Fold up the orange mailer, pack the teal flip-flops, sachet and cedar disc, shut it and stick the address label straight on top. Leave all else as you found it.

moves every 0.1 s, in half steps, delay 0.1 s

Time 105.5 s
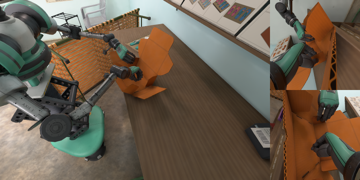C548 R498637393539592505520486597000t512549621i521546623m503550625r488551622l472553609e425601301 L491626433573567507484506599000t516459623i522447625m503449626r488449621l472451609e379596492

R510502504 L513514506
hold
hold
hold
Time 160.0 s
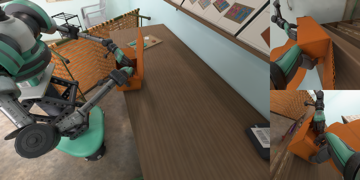C548 R486627383526593525493476597052t515511625i521579625m504577626r488573621l473576609e422592286 L487631432583556503496500600000t515459621i523444620m503446616r485420623l472417609e375596494

Rt500504500i499497500m500501500
R501502501500500500500t500507500i499496500m500500499
R501506499494502495500t500507499
R501510499489504488500t501508499i500494499m500497499r500498500l500498500
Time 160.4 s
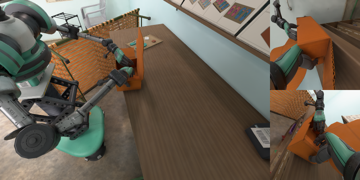C548 R486628383527593524494477597051t515513625i521579626m504577625r488573621l473575609e422592286 L487631432583556503496500600000t515459621i523444620m503446616r485420623l472417609e375596494

R501510496489504485500i500493499m500497500
R501510496489504485500i500493499r500498500l500498500
R503512494488504484500t500505500i500493500m500498501r500498500l500498500
R503512494488504484500t500505500i500493500m500498500r500498500l500497500
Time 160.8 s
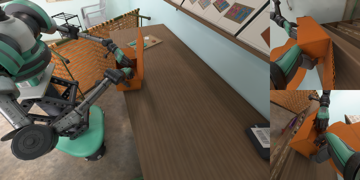C548 R486629382538591515494486599042t516518624i521576625m504574625r488571621l473573609e421591285 L487631432583556503496500600000t515459621i523444620m503446616r485420623l472417609e375596494

R504514493492504482500m500497500r500497500
R505516491496502483500t500504500i500494500m500496500r500496501l500497500
R504518490499502483500t500504500i500494500l500497500
R505518491499502483500t500504499i500494499m500497499r500497500l500496500
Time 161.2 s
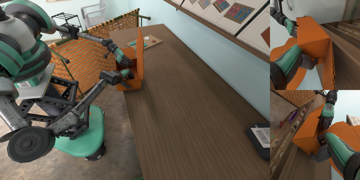C548 R487632380549586509495492600033t516523624i521571625m504570625r488567622l473569609e420591283 L487631432583556503496500600000t515459621i523444620m503446616r485420623l472417609e375596494

R504512496499500489500t500506499i499493499m500496500r500496500l500496500
Rt500506499i499494499m500496500l500496500
Rt500506499i500494499m500496500r500497500
Rt500506499i500494499m500496499r500497500l500497500
